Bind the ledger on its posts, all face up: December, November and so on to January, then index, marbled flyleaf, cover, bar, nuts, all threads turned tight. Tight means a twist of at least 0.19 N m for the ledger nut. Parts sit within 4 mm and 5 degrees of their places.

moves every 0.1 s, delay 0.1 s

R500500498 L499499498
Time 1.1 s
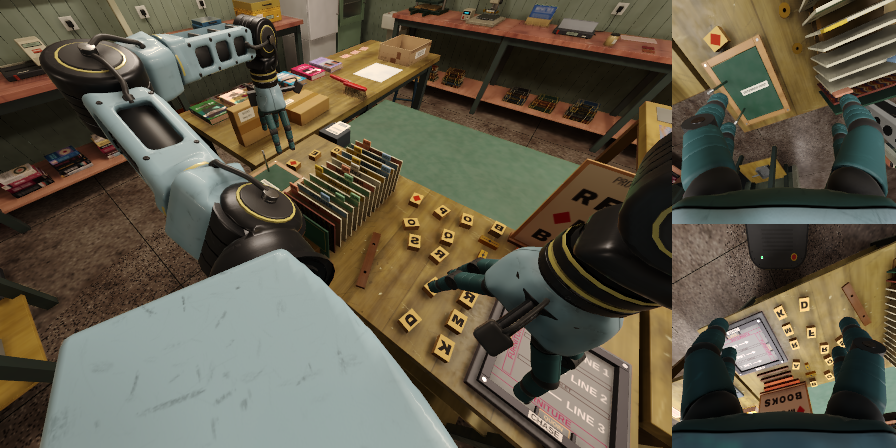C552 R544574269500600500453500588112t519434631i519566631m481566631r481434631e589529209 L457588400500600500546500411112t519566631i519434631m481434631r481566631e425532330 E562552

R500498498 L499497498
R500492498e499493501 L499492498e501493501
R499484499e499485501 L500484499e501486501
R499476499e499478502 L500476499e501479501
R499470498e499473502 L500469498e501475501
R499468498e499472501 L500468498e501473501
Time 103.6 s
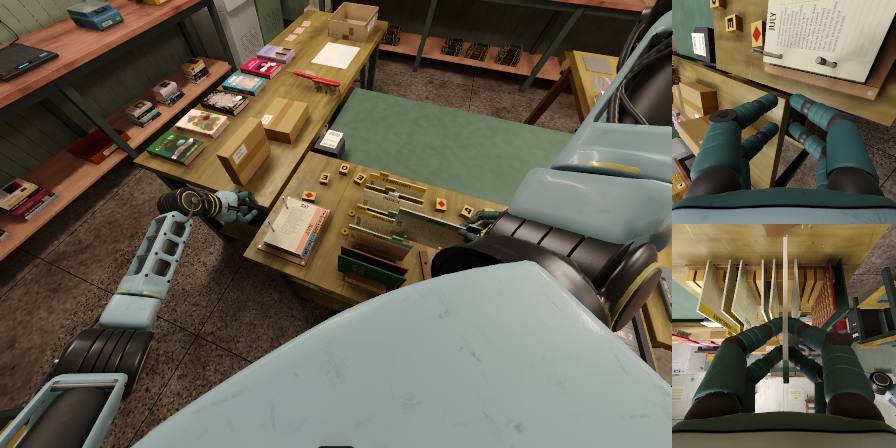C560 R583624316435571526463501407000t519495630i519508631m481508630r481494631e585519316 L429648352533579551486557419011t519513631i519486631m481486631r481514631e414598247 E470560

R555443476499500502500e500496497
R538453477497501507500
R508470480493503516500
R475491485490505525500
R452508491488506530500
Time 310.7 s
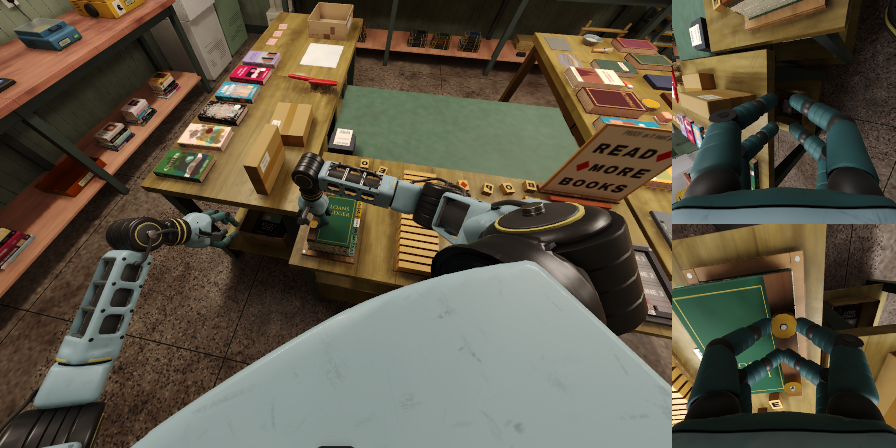C560 R482657346500600500409500541019t519482630i519518631m481504626r481494626e553598316 L423639328533579551486558419011t519513631i519486631m481486631r481514631e403602224 E470560

R507499490500576500500
R505499489500576500500
R502499488500575500500
R500499488500575500500
R497499488500575500500
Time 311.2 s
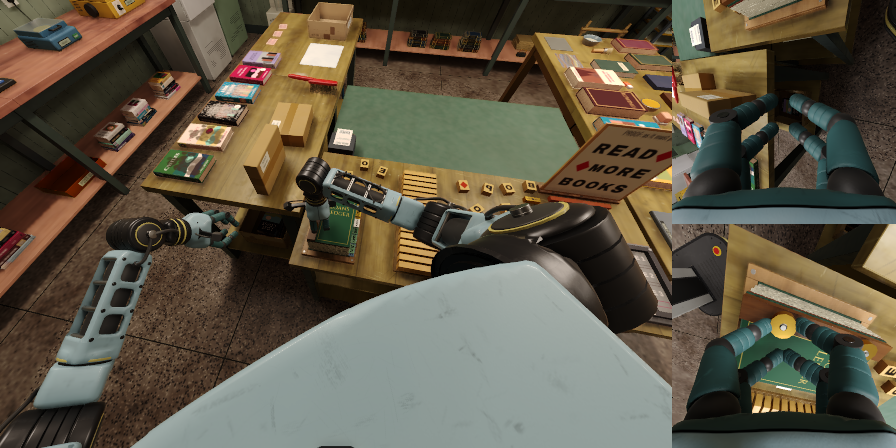C560 R485657342500600500494500600019t518482630i519518631m481504626r481494626e554605308 L423639328533579551486558419011t519513631i519486631m481486631r481514631e403603223 E470560

R495499489500576500500e483517474
R492499490500576500500e479515474
R491499492500575500500e476513474
R490499494500569500500e474510475
R491499496501559500500e476507479
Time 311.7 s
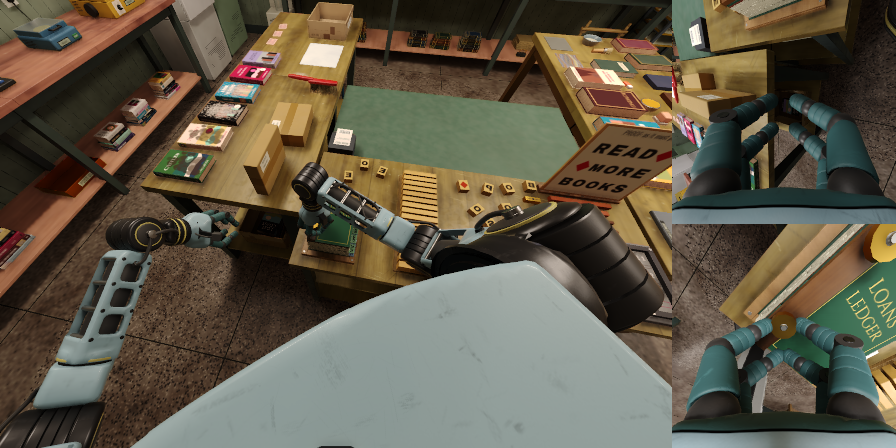C560 R483657338500600500586500552019t518482630i519518631m481504626r481494626e547612297 L423639328533579551486557419011t519513631i519486631m481486631r481514631e403602223 E470560

R493499497501545500500
R495499498501530500500
R497499499500517500500
R498499499500508500500
hold
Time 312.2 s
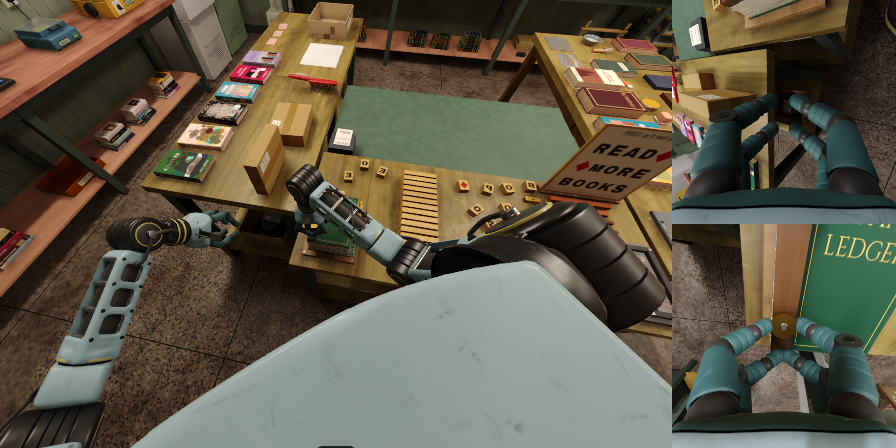C560 R480657337500600500600500491019t518482630i519518631m481504626r481494626e540614290 L423639328533579551486557419011t519513631i519486631m481486631r481514631e403602223 E470560

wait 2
Rt500515494i500476489m500489494r500512494
Rt500505498i500492497m500496498r500504498
Rt500499500i500501500m500501500r500499500
Rt500497500i500503500m500503500r500497500
Rt500495500i500504500m500505500r500495500
